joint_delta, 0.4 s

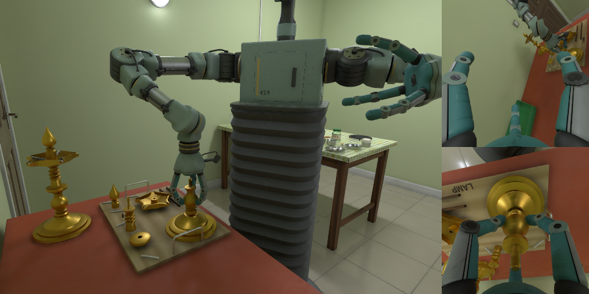R joints 93 37 -129 124 -130 69 -129, 369 -186 111, -1 0 -100, 93 36 -1, 38, tips 0 -27 146, 23 14 146, -23 14 146. L joints 46 84 -48 118 -27 50 148, 411 225 452, 25 -96 -10, -88 -18 -43, 142, tips 0 82 147, 71 -41 147, -71 -41 147. Torso joints 462. Base. Camera 974 185 459, -88 -40 -25, -41 91 1

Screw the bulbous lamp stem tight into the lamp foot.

R433539597502461591883485t500526487i469482480m531481480 L499501500501501500499500 B500500500
